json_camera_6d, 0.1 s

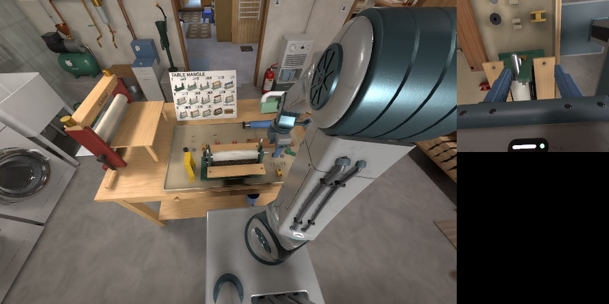R 196 -17 655, 0 58 81, 7 81 -58, 64. Base. Camera 741, 0 -59 -81
{"arm": {"position": [0.196, -0.017, 0.655], "rotation": [0.998, -0.058, 0.038, 0.069, 0.811, -0.582], "gripper": 0.064}, "base": [0.000, 0.000, 0.000]}

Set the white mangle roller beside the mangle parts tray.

{"arm": {"position": [0.146, -0.033, 0.649], "rotation": [0.998, -0.053, 0.046, 0.070, 0.811, -0.582], "gripper": 0.064}, "base": [0.000, 0.000, 0.000]}
